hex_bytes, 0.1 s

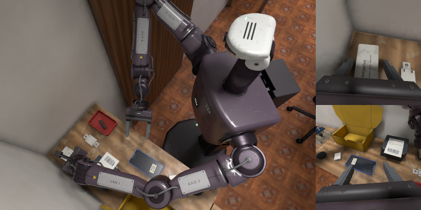R -90 868 232, -11 58 -81, -99 -1 13, 78. L -423 995 160, -55 78 31, 49 0 87, 78. Base. Camera 1024, 0 92 40, 100 0 0

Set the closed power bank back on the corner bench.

8037FC8048008008004B67F185570C8008008004A4800800800
